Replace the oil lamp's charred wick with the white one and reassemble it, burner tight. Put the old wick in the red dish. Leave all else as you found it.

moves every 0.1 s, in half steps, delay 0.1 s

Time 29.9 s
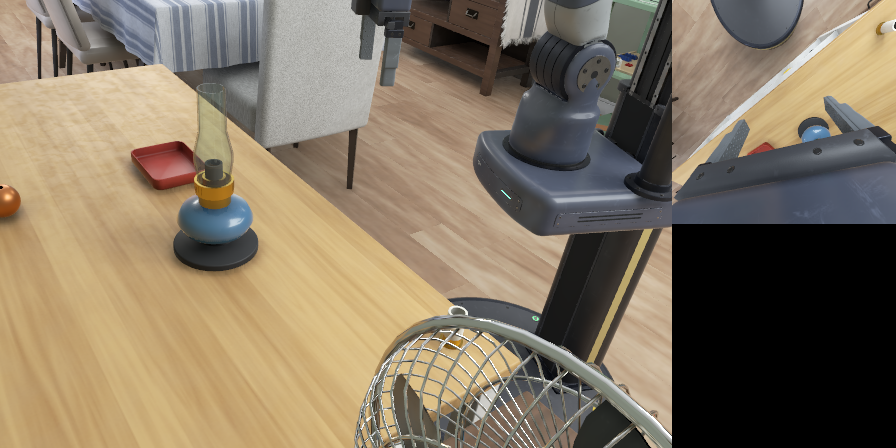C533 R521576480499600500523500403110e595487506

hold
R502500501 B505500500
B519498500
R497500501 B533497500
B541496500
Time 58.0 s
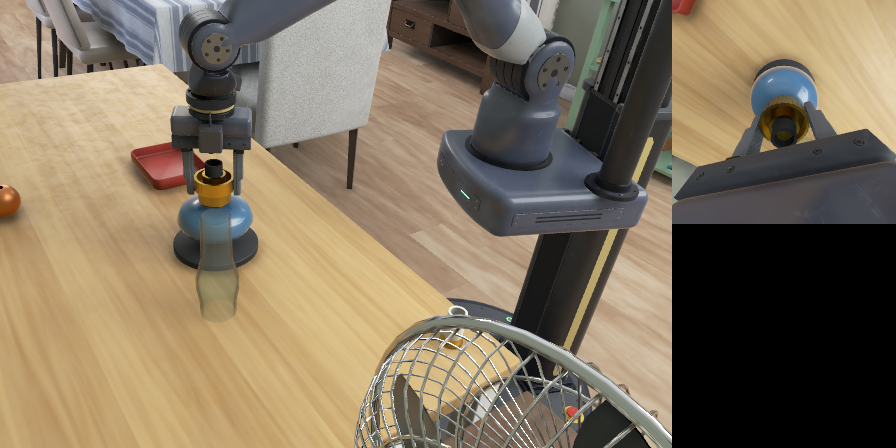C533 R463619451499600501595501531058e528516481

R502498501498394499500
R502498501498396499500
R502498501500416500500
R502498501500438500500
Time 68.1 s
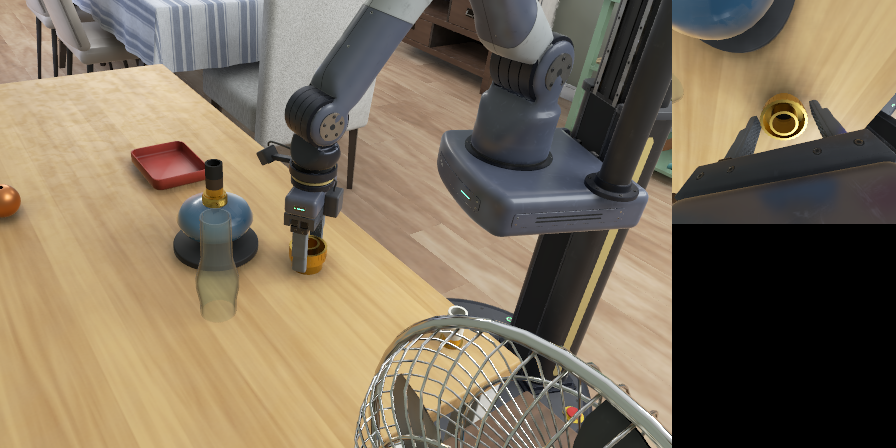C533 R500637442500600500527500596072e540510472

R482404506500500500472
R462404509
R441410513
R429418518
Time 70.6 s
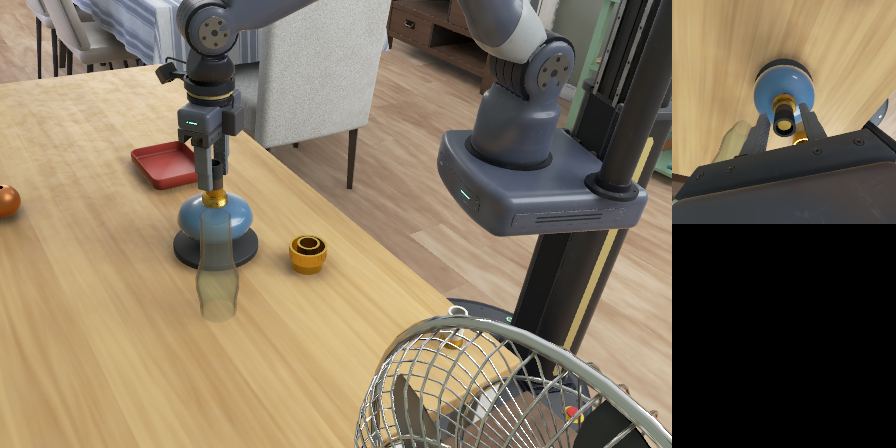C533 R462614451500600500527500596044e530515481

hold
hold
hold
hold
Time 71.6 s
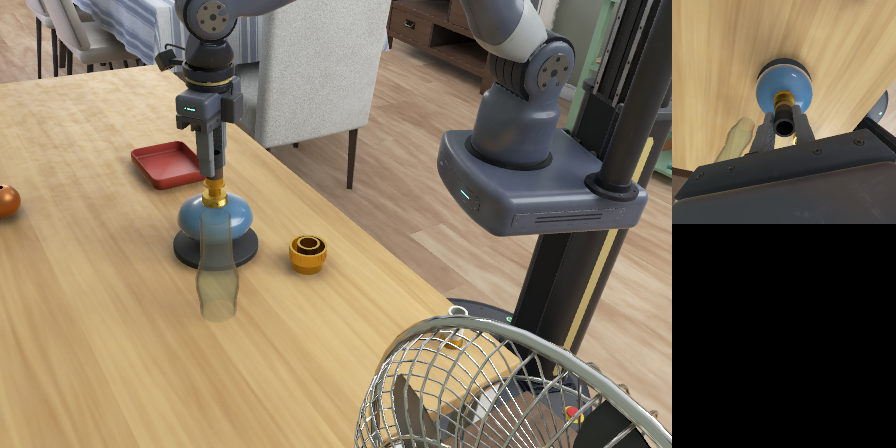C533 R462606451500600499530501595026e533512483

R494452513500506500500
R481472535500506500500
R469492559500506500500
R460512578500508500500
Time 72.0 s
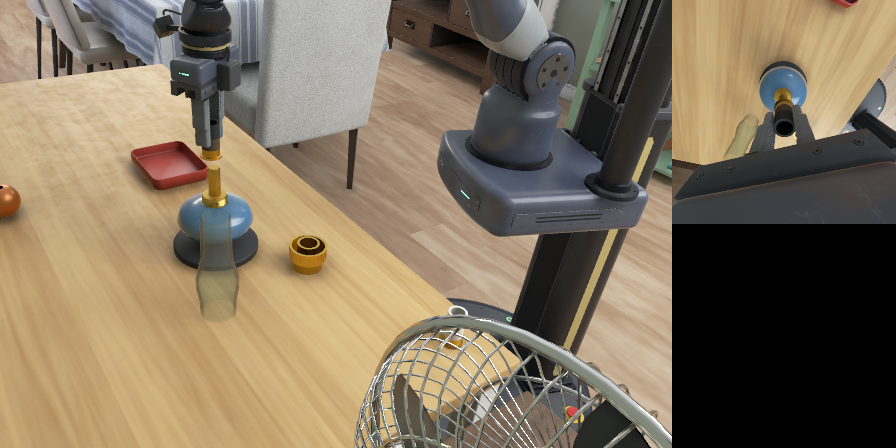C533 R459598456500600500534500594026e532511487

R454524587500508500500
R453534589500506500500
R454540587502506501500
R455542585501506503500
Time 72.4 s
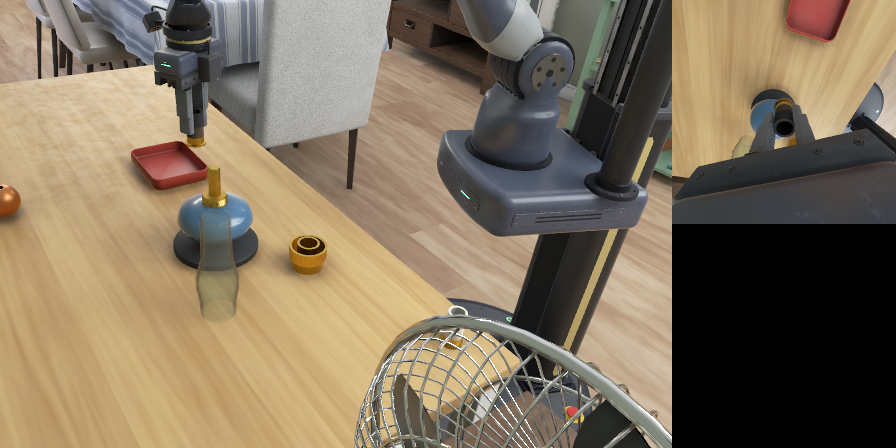C533 R449604474501600500539500592026e524516494

R456542584499506502500
R456544584500508500500
R457546582502508501500
R459550580502506501500
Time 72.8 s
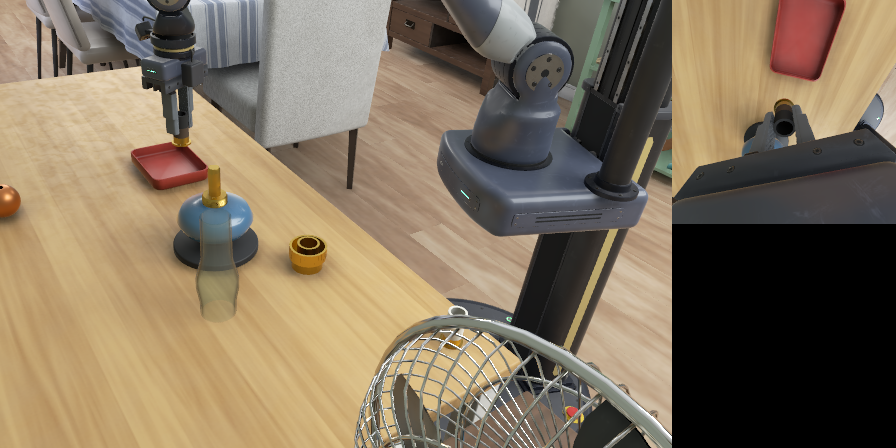C533 R439614492501600500544500590026e516525502

R460552578500506500500
R464552567499506502500
R469550559
R482536538502502501500
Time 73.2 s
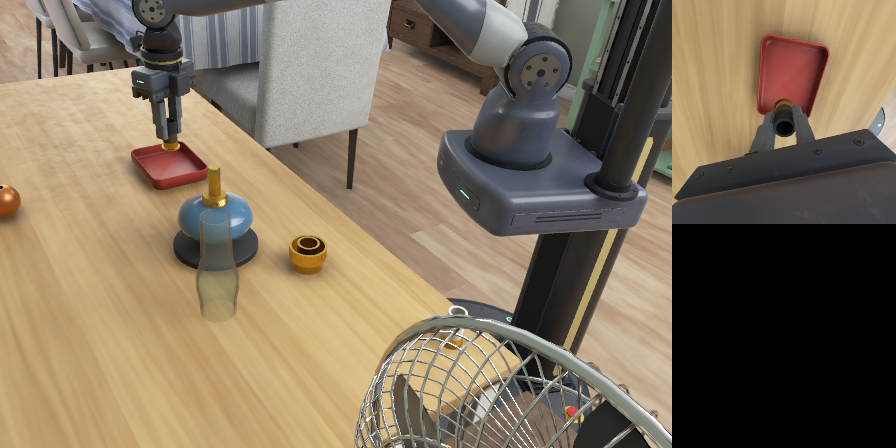C533 R430626509500600500548500588026e508538510

R491522518
R497508505
R502502501
hold
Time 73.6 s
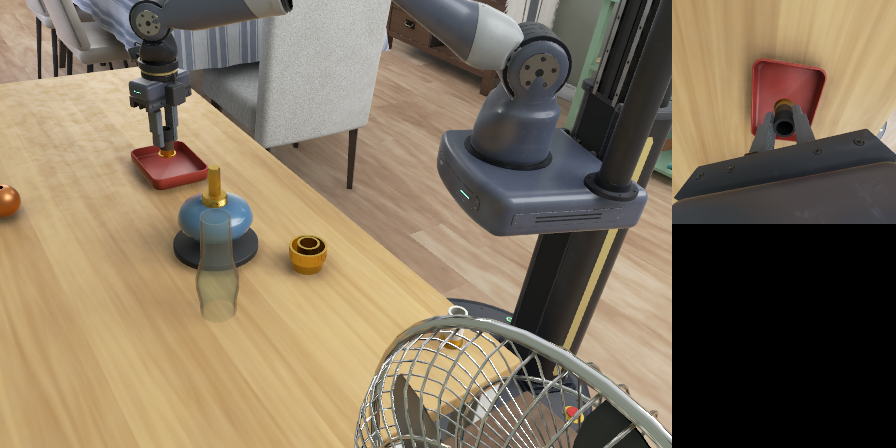C533 R428630512500600500549500587026e507541511

hold
R501506498
R503518499
R502528501
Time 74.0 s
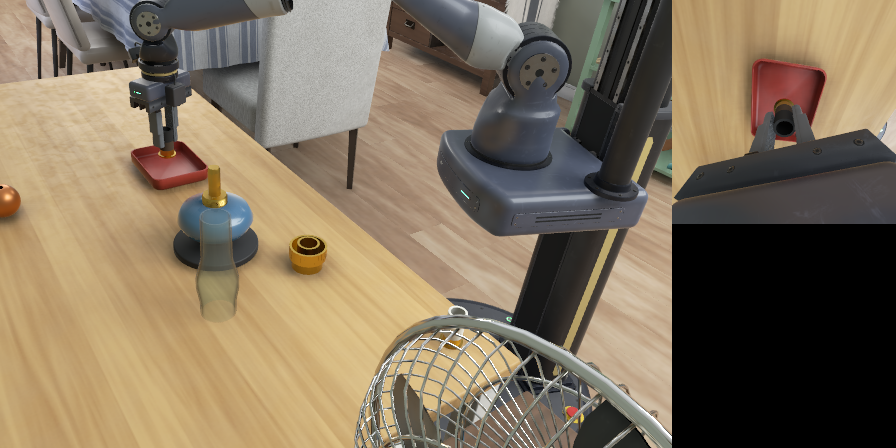C533 R428631512500600500549500587026e507542511

R502532501
R502526501
R503514499
hold
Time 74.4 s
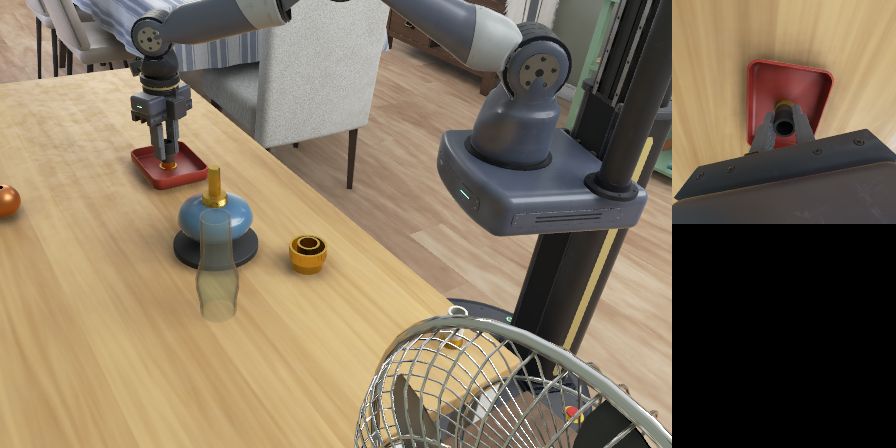C533 R428637512500600500548500587026e505545511

hold
R502498501
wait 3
R503498499500500500514
hold
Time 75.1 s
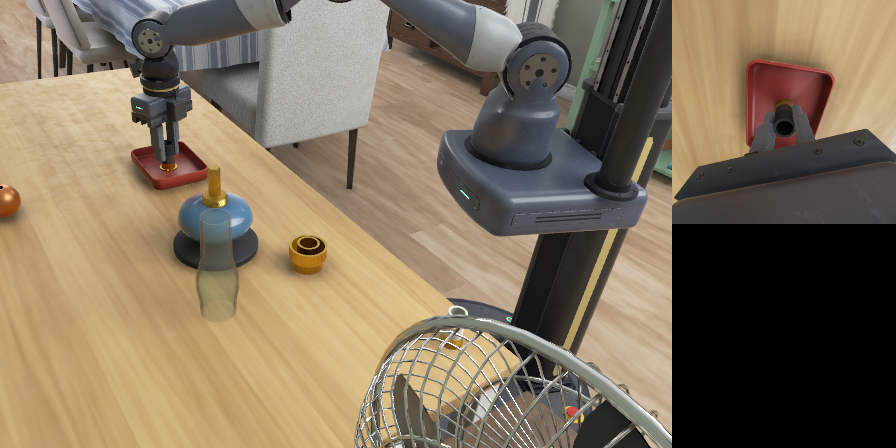C533 R428637512500600500549500587030e505545511

R500498500
hold
R502494501500500500505
R503482499
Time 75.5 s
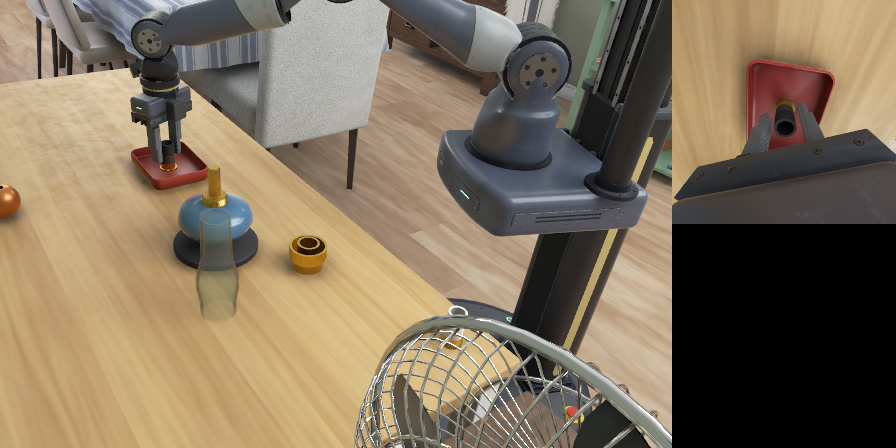C533 R428637512500600500548500587045e505545511

R503464499499498502500
R504444498
R513432489500496500500
R535436470
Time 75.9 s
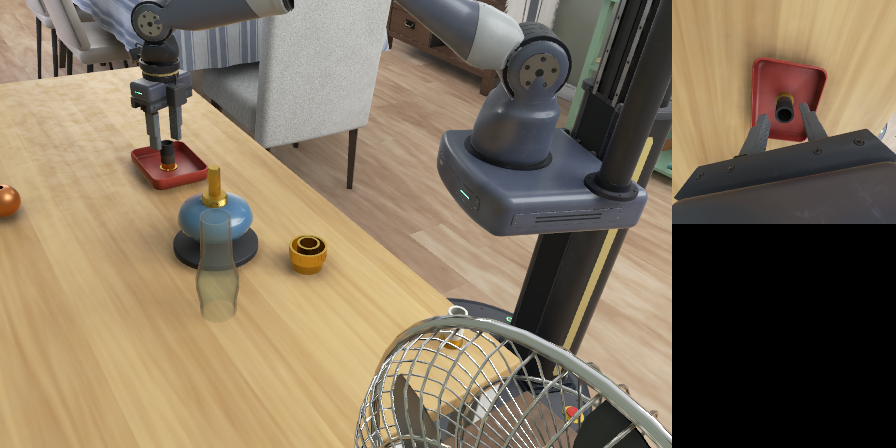C533 R429626511500600500547500588045e508538510

R558448451500496500500
R573462441500496500500
R580474434500496500500
R582482430498496499500
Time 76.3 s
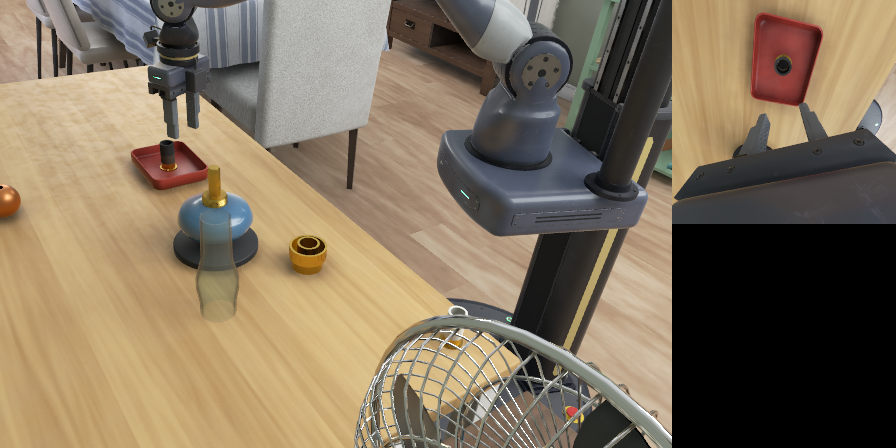C533 R444618499499600500544500590045e519521504

R582486430498496499500
R582492430501496498500
R585494430501496498500
R584496431500496500500
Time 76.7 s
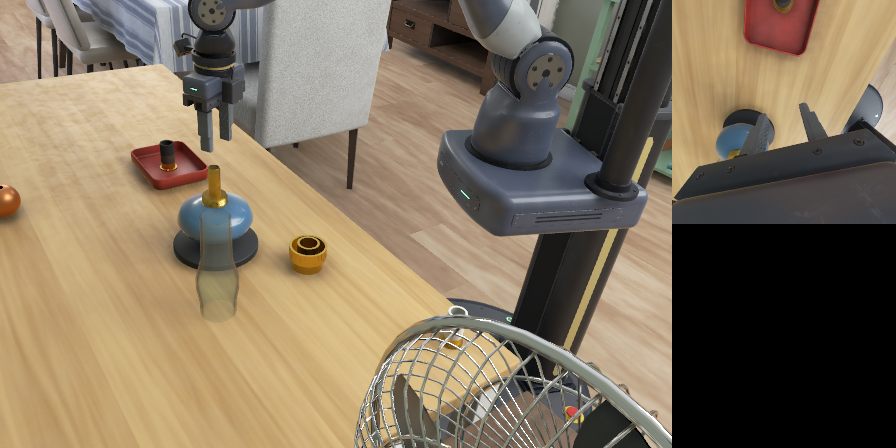C533 R462616483500600500541500591045e530510497

R584496431498496499500
R582498430498496499500
R583500429500496500500
R582502430500496500500
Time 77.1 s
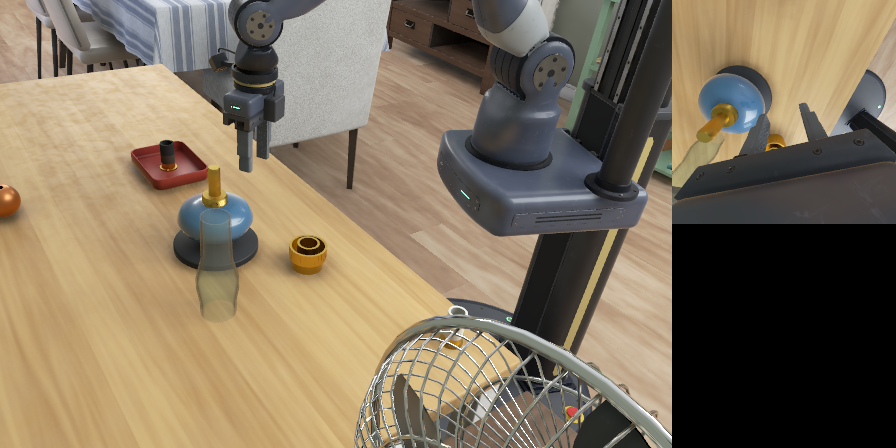C533 R480616467499600500539500592045e540503490

R582504430498496499500
R581504432498496499500
R583504433500496500500
R585506430500496500500
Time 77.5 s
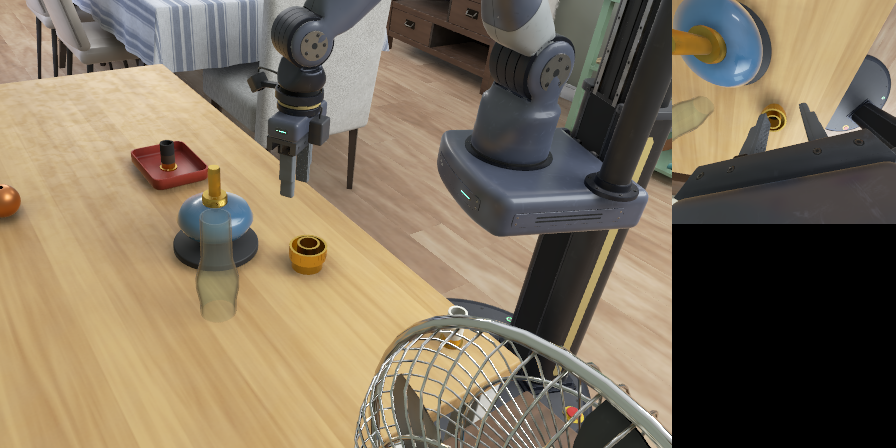C533 R498618452499600500536500593045e549500483

R584506431499496497500
R581508432499496497500
R582510430498496499500
R585510430500496500500
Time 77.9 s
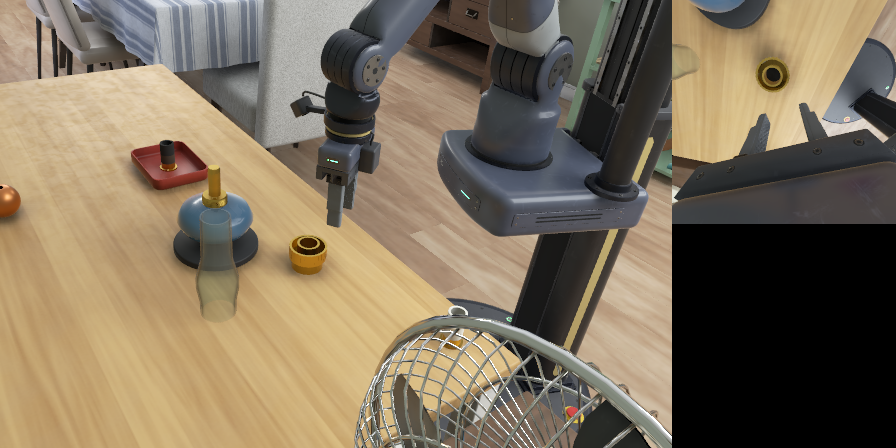C533 R516620436500600500533500594045e557499476

R581508432500496500500
R581510432498496499500
R581512432498496499500
R582514430498496499500
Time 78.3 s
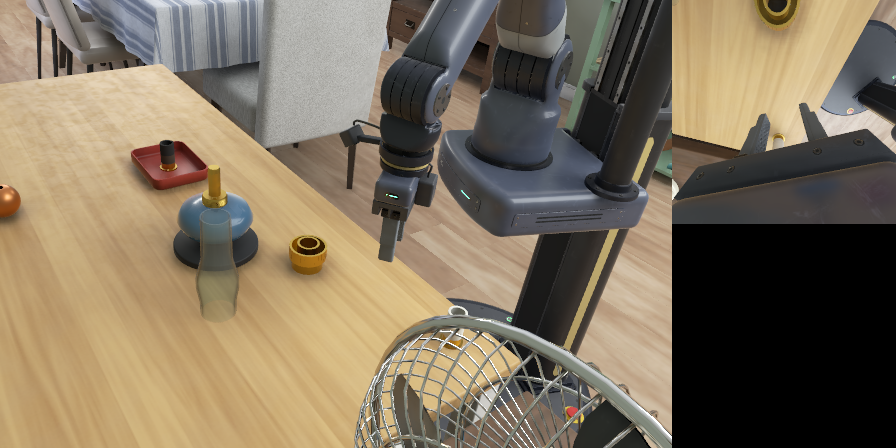C533 R534622421500600500530500595045e564500467

R578514433498496499500
R572514439500496500500
R561512450
R539510470498498499500
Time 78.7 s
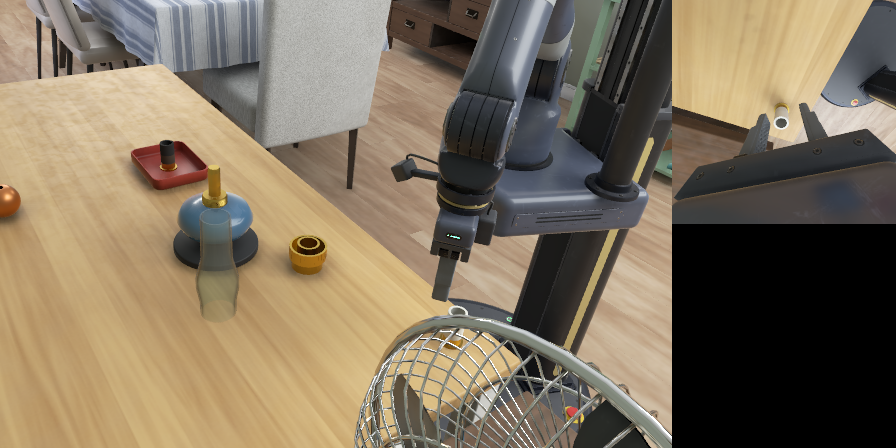C533 R550625407499600501527500596045e571503458

R518506485
R508504495
R503504499
hold
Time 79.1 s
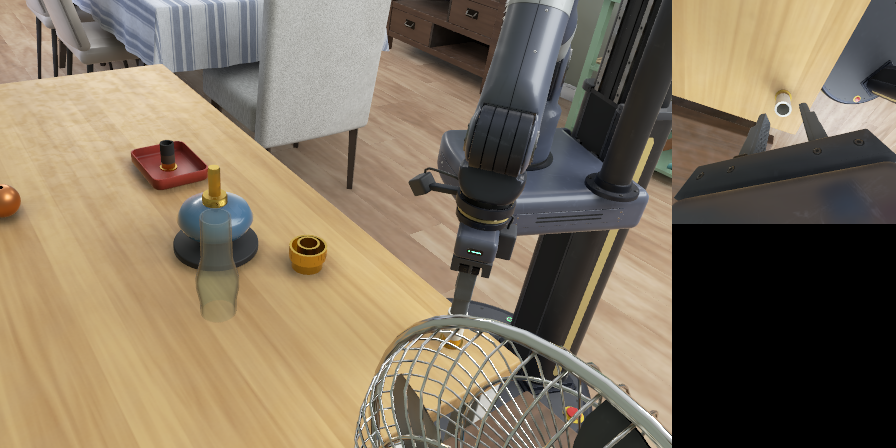C533 R552627405500600500527500596045e571504457

hold
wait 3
R498498503
hold
R499500502
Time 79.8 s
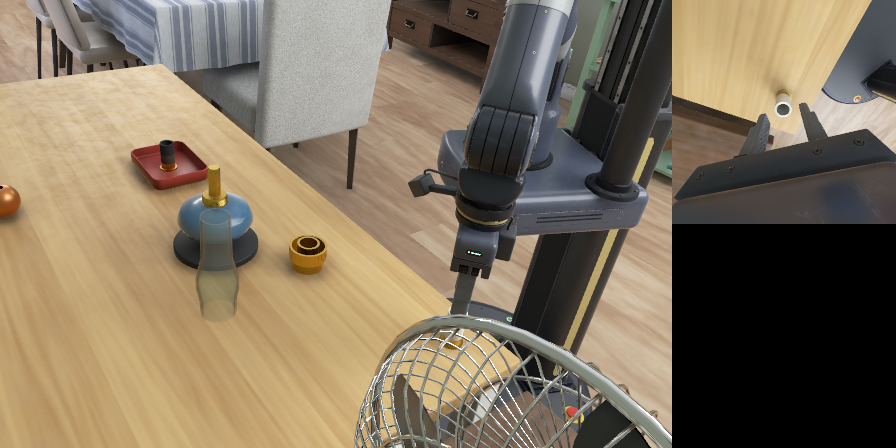C533 R552627405500600500527500596045e571504457

hold
hold
R500510500
R501522498
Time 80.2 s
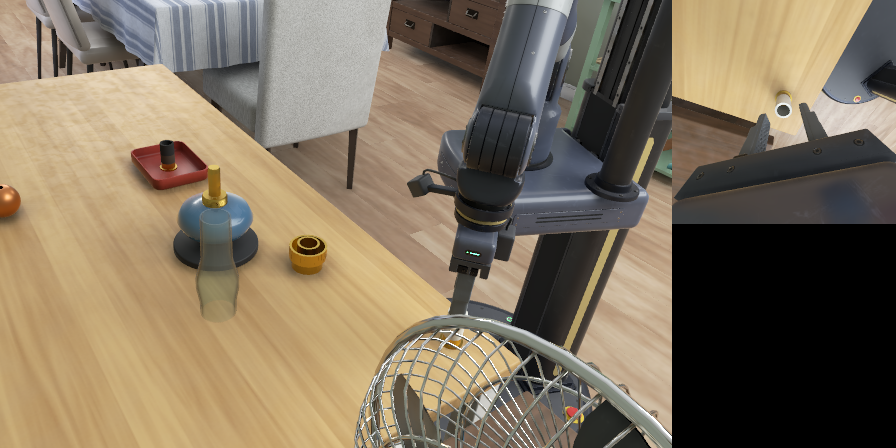C533 R552627405500600500527500596045e571505456

R501540498
R502550501
R501542503
R501526503
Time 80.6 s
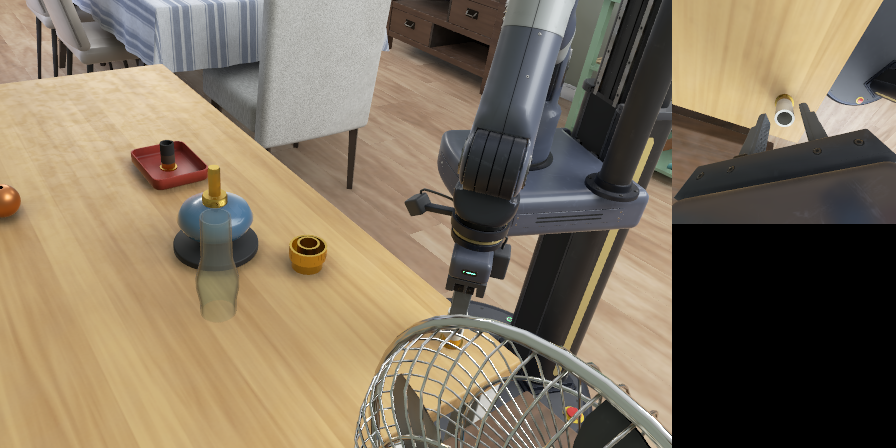C533 R552636404500600500527500596045e569510450

hold
hold
R500498500500500500478
hold
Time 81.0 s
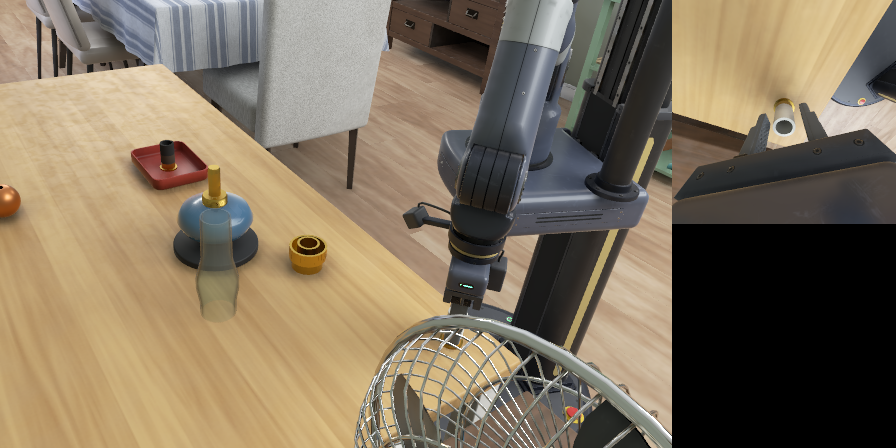C533 R552639404500600500527500596045e569511450

hold
R501498503
hold
hold
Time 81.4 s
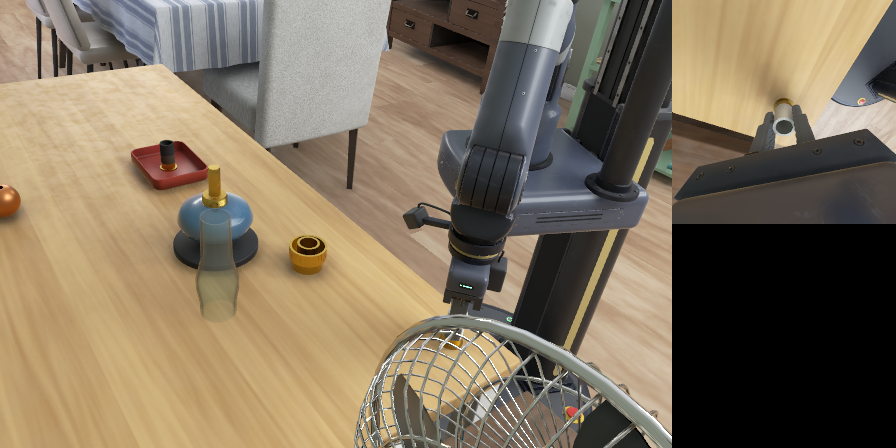C533 R552639404500600500527500596026e569511450

R499498502500500500496
hold
hold
hold
R502500501
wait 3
R499484502
R499468502
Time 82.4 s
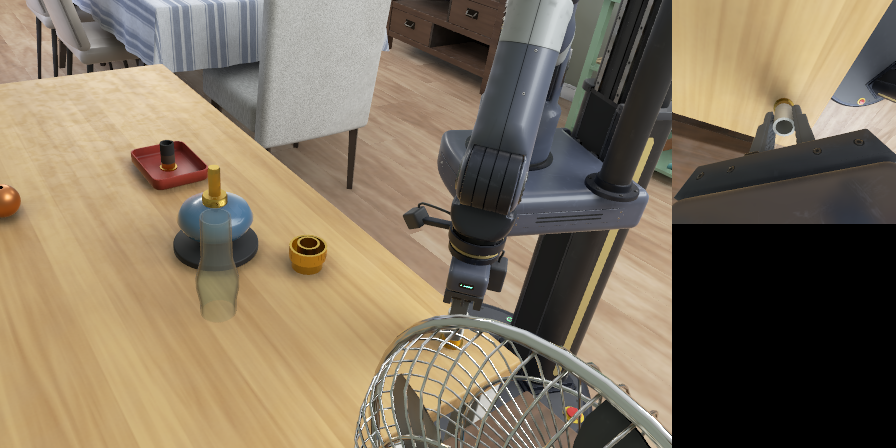C533 R552638404500600500527500596026e569510450

R494448506
R485436510
R462430521
R438434533
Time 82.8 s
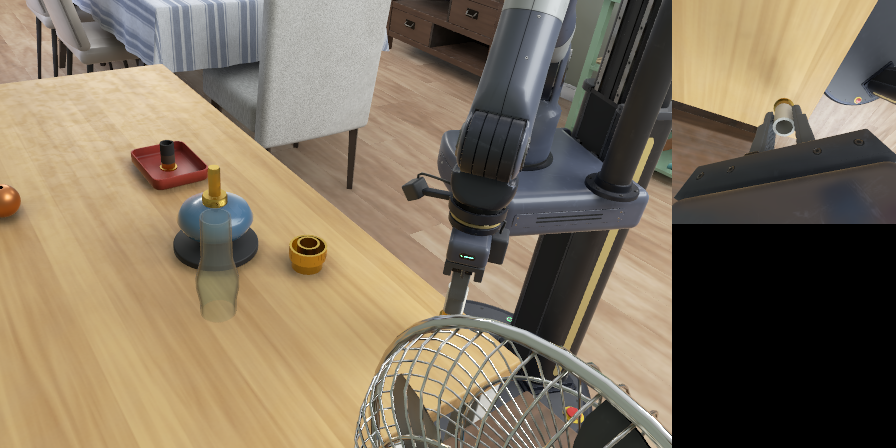C533 R548625406500600500527500596026e570503459

R423442542
R416450545
R416456545
R414458546
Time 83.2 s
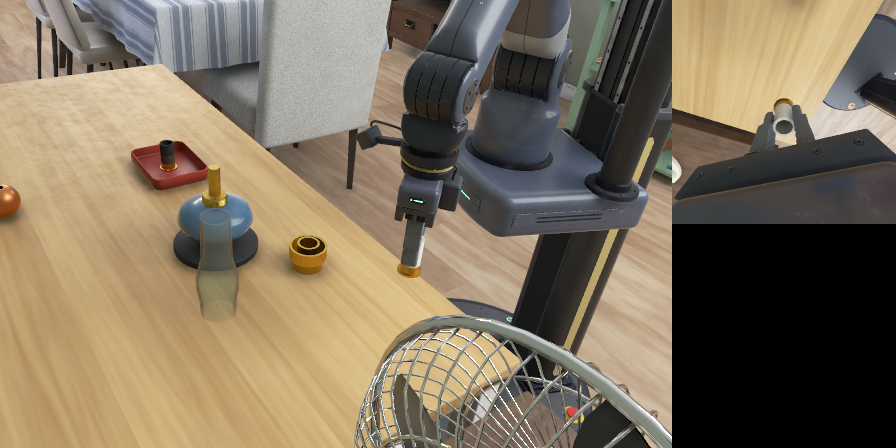C533 R530613416500600500527500596026e565499469

R410462548
R411466547
R410468548
R412470549
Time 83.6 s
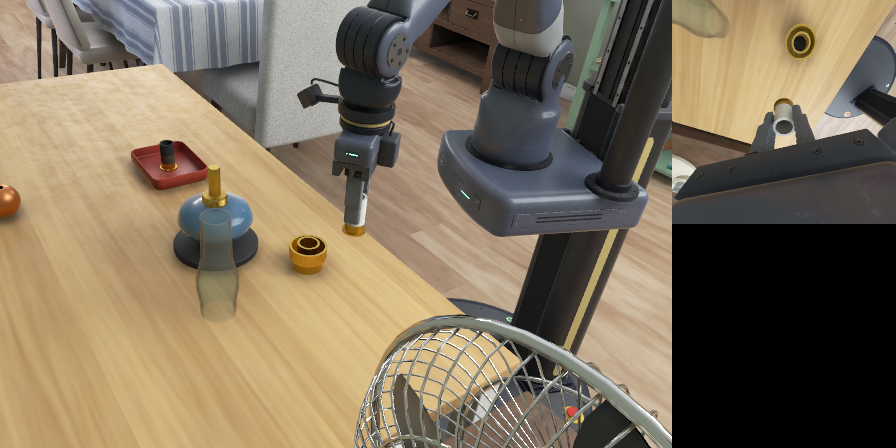C533 R510606426500600500527500596026e558498475

R410470548
R409472550
R410476548
R407478549
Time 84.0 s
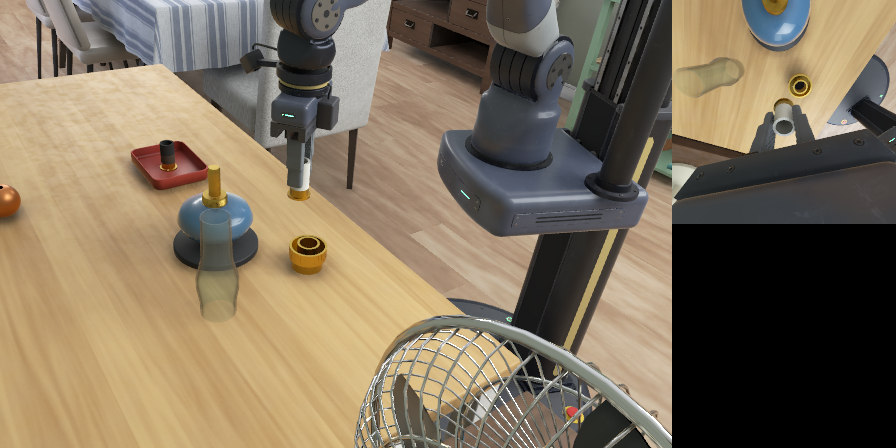C533 R490600436500600500527500596026e550501480

R407480549
R409482550
R415488547
R425494543
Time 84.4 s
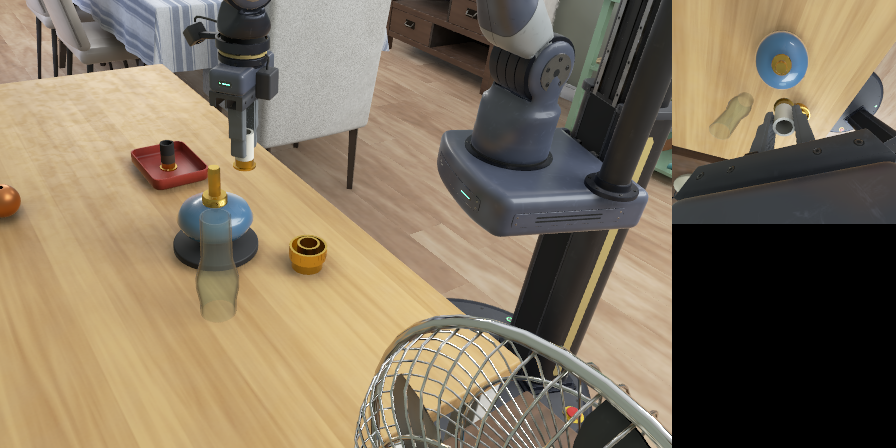C533 R470596447500600500527500596026e539506483

R447502529
R472508516
R491512506
R501512503
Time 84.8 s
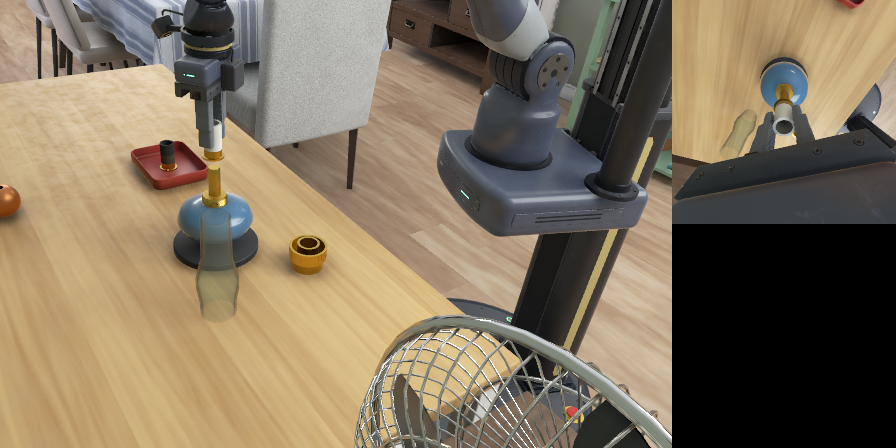C533 R462598451500600500527500596026e534510483

R502510501
R502506501
R503504502
hold
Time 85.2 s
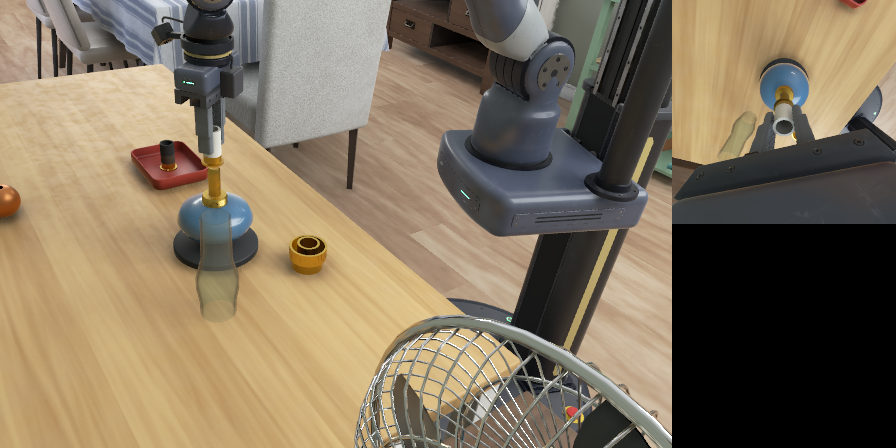C533 R462600451500600501527500596026e534510483

hold
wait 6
R502502501
R502506501
R503508502
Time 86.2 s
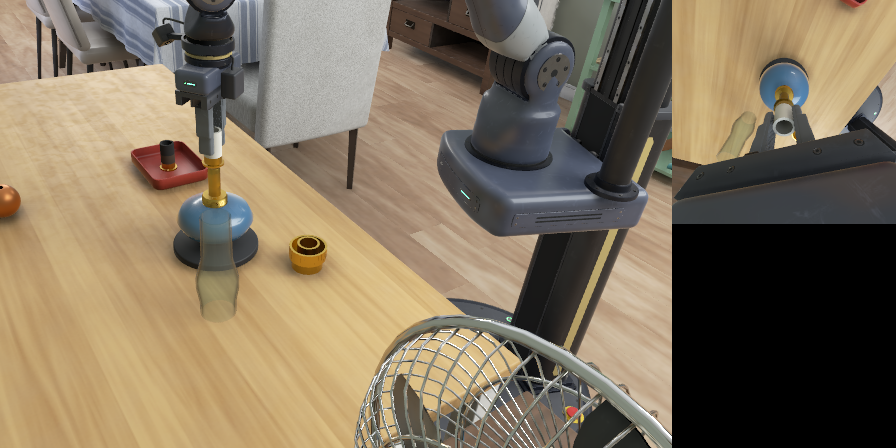C533 R463601451500600500527500596026e534511483

R502508504
R501508503
R502508501
R502508501
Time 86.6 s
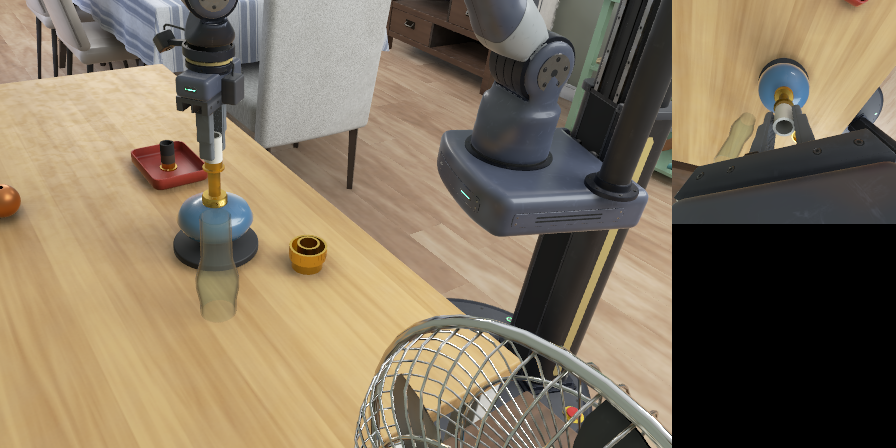C533 R462603451500600500527500596026e533511483

R502510501
R502510501
R503508502
R502508504
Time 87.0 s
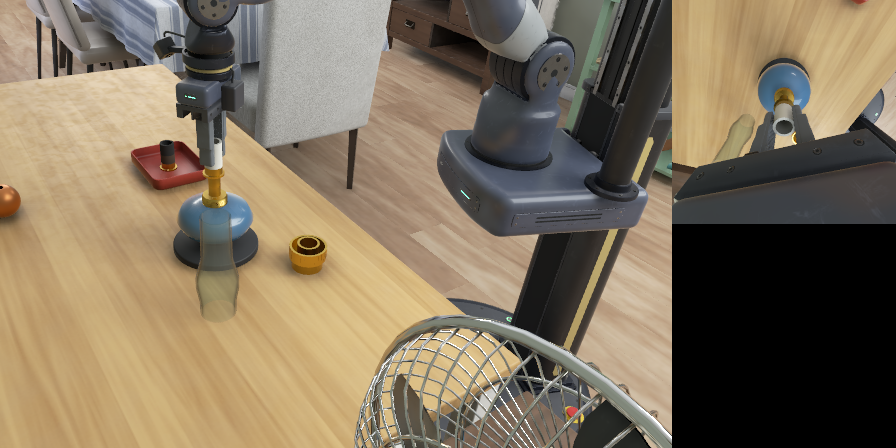C533 R463605451500600500527500596026e532512483

R501508503
R502508501
R502508501
R502508501
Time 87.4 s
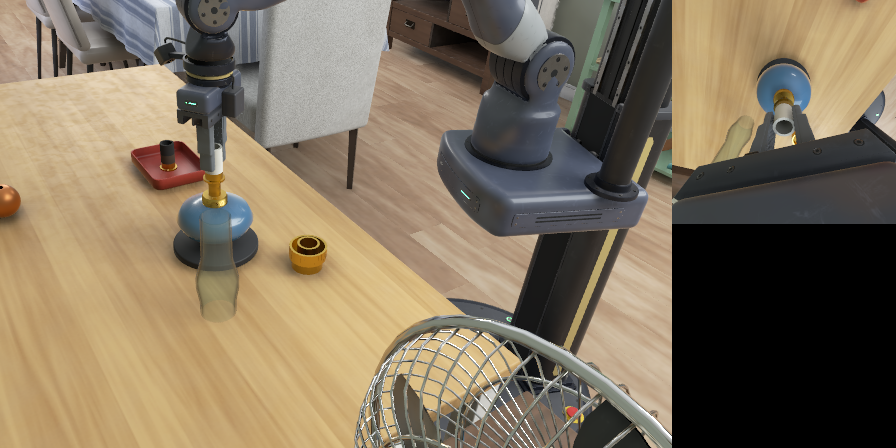C533 R463607451500600500527500596026e532513482

R501508503
R502508501
R502508501
R502508501
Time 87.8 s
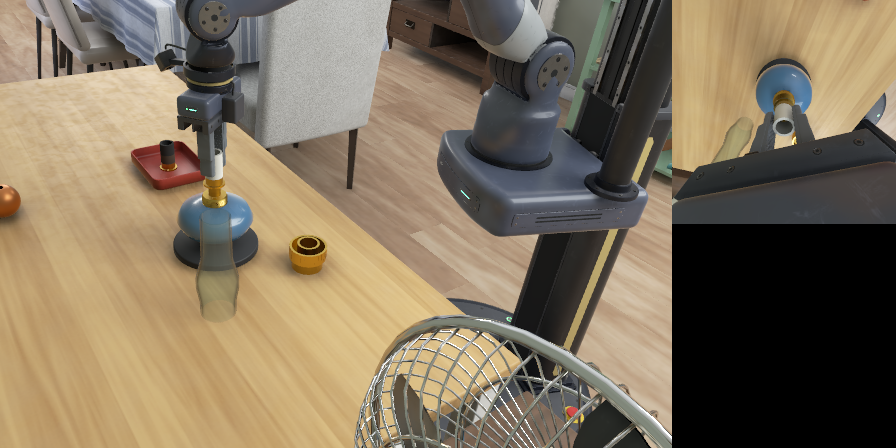C533 R463610451500600500527500596026e531513482

R501508503
R502510504
R503510502
R502508501
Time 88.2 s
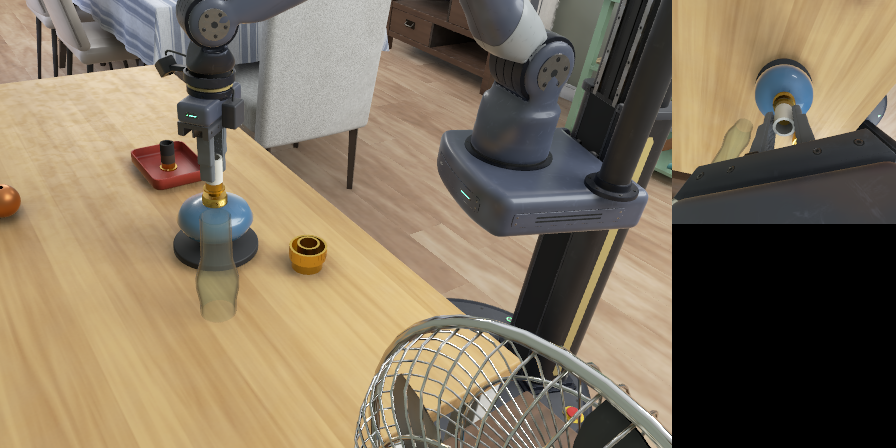C533 R463612451500600500527500596026e530514482

R502508501
R502508501
R502508501
R502498501
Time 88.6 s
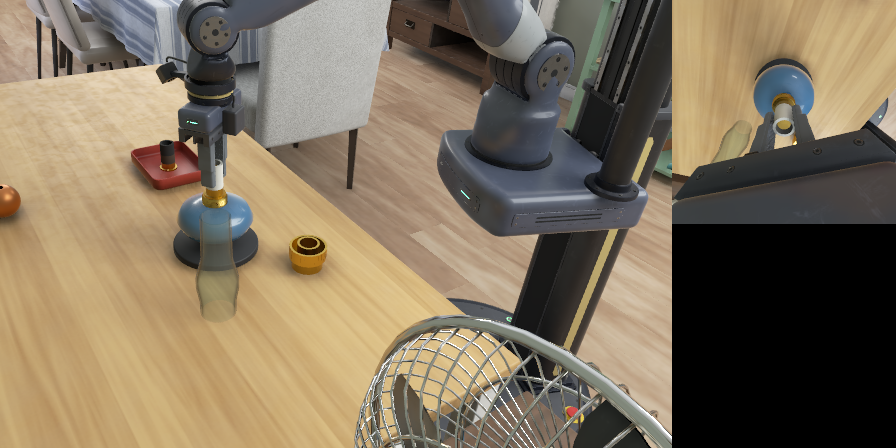C533 R463614451500600500527500596026e530515481

hold
hold
hold
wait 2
R501498503500500500514
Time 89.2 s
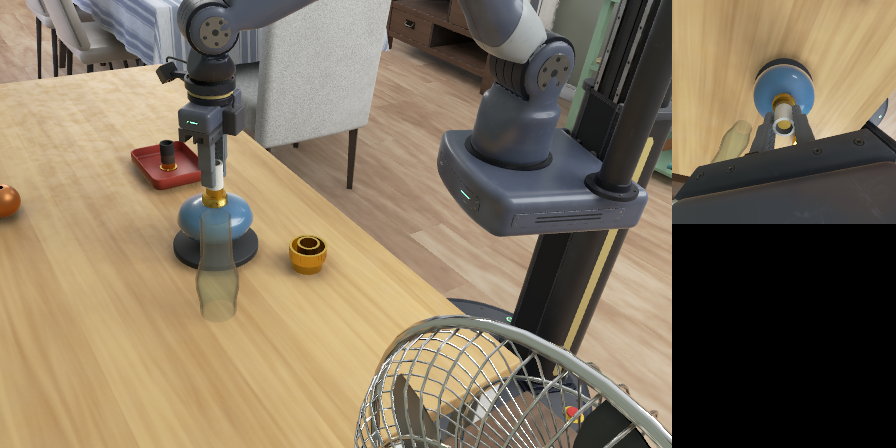C533 R463614451500600500527500596026e530515481

hold
R502498501498500499500
R502498501
R501498503500500500538
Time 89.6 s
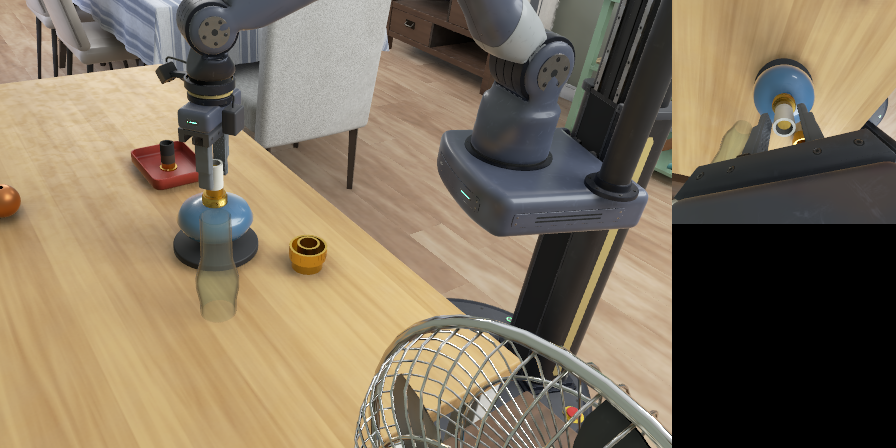C533 R463614451500600500527500596040e530515482

R502490501
R502478501
R502460501
R503444502
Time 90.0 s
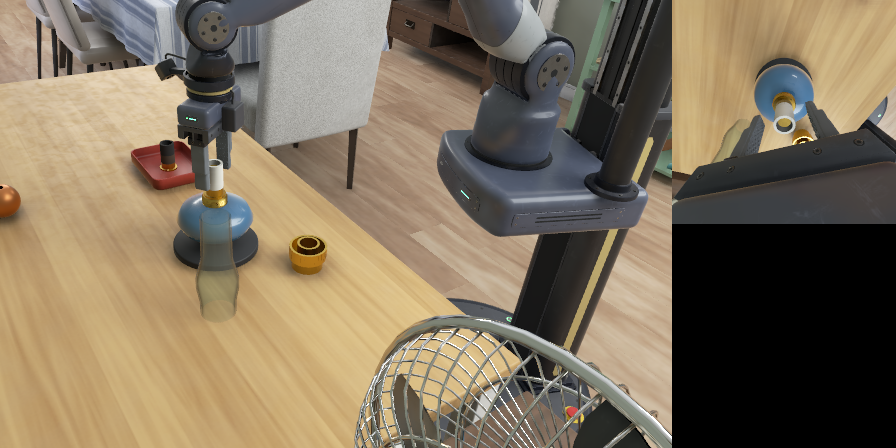C533 R463610451500600500527500596071e531513482

R513448498
R528470496
R550500491
R571526487
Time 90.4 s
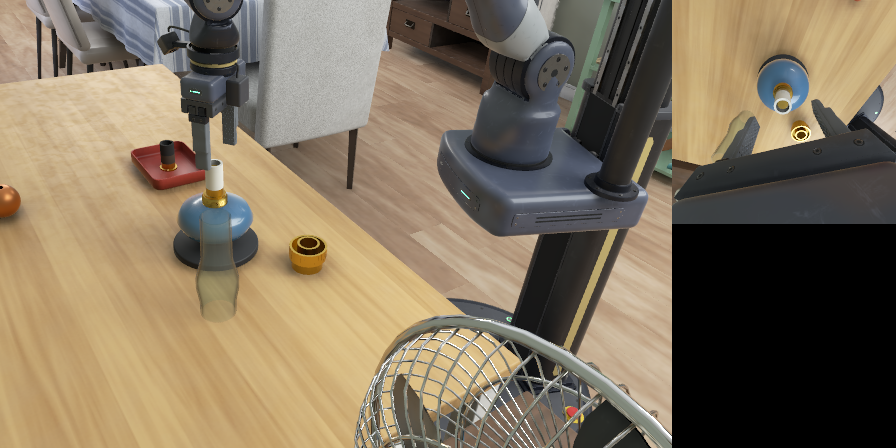C533 R467602450500600500527500596078e537508483

R580544483
R579554485
R579560485
R579562485
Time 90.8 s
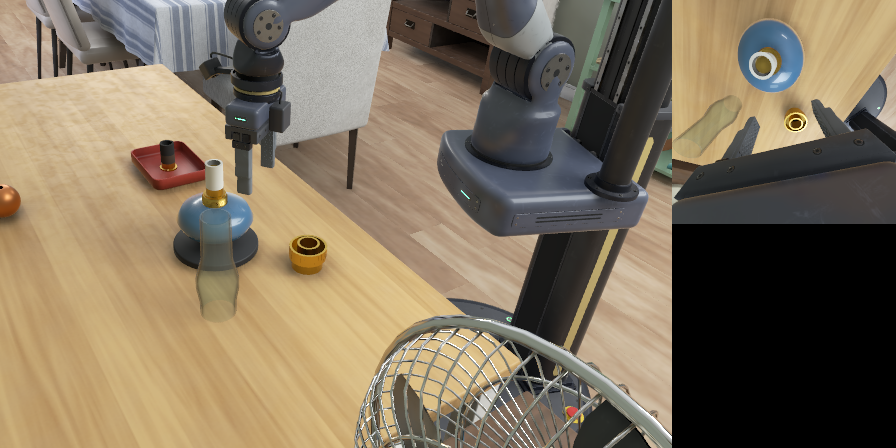C533 R484613446500600500527500596078e543505480

R571560487
R560556490
R545544492
R526528495
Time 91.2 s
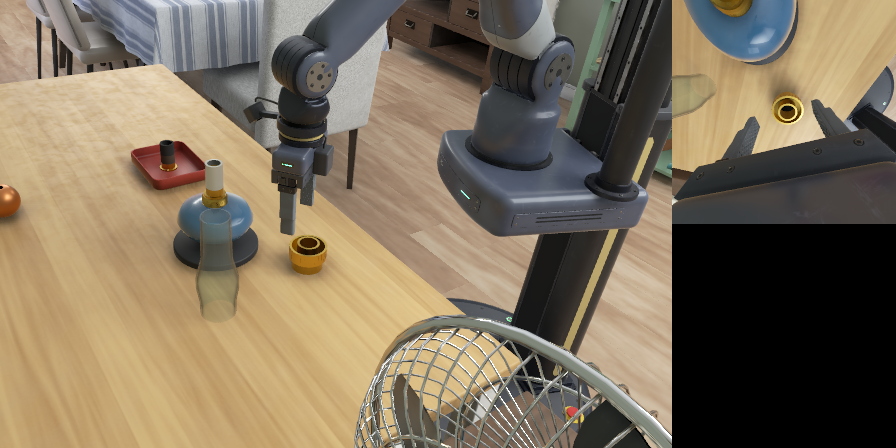C533 R498626443500600500527500596078e544506476

R512516500
R503508502
hold
hold
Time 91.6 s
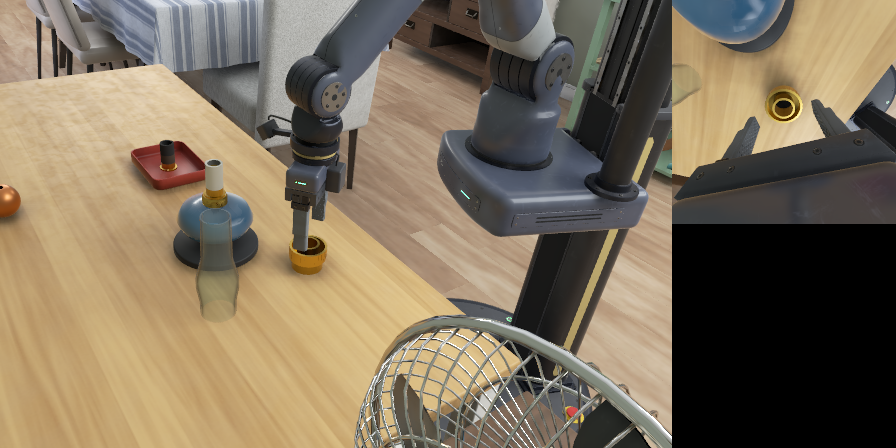C533 R500630442500600500527500596078e544507475

R501500503
R501510503
R501526503
R502544501
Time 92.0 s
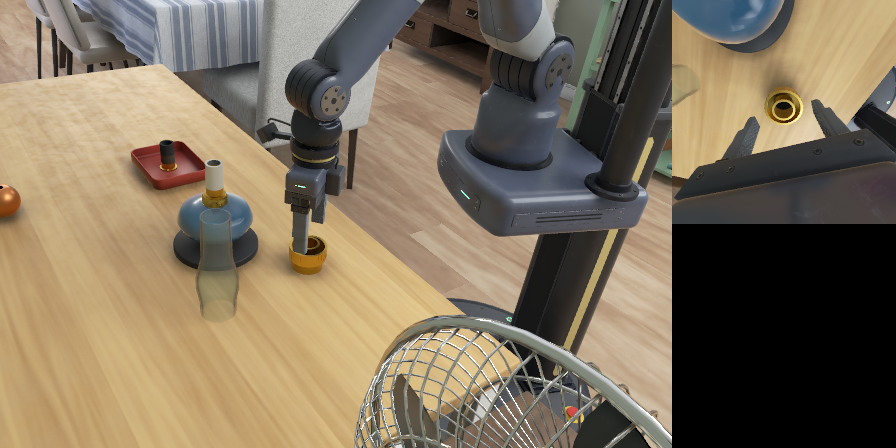C533 R500632443500600500527500596078e542508474

R502556501499502502500
R502546501
R501526503500500500500
R501510503
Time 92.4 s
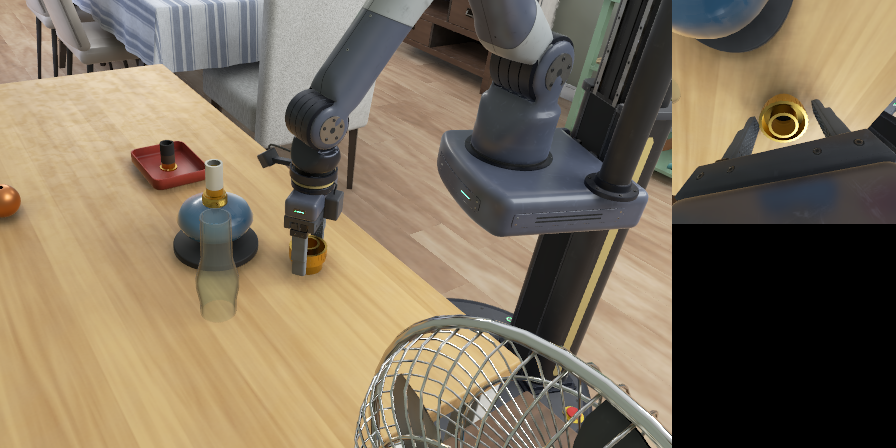C533 R500642443500600500528500596078e538513470

hold
hold
R502500501500500500474
hold
hold
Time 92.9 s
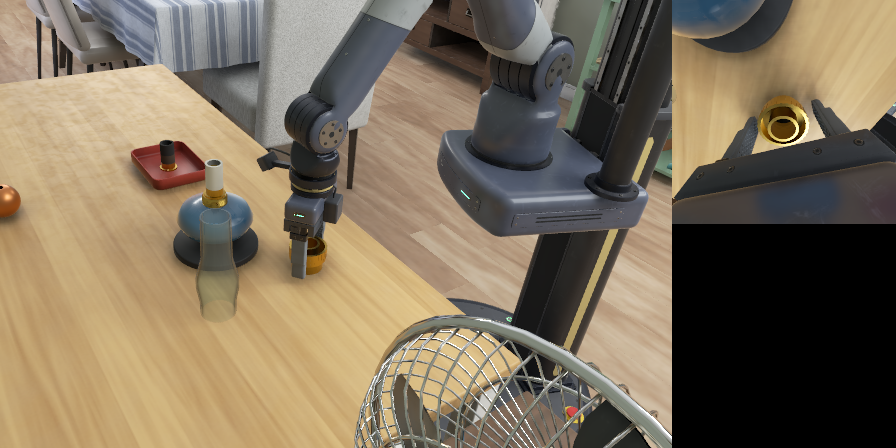C533 R500643443500600500527500596070e537514470

hold
hold
hold
R499498502499500502492
hold
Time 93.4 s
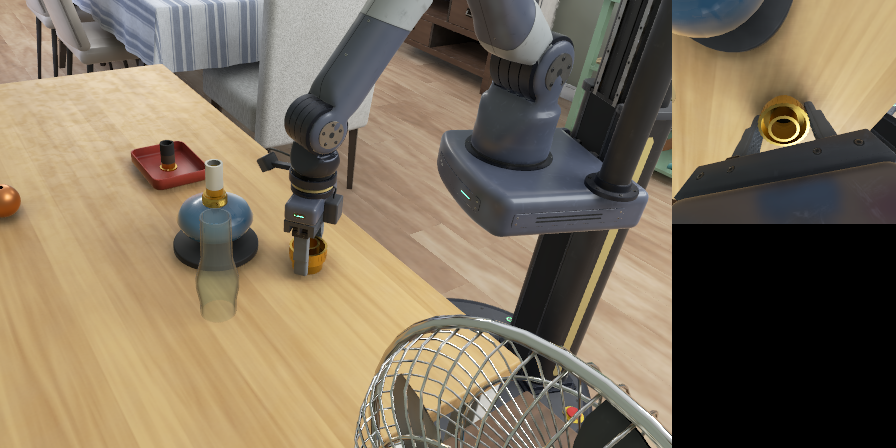C533 R500643442500600500527500596058e537514470

hold
hold
R502498501
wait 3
R501484503
R501464503
R499434502
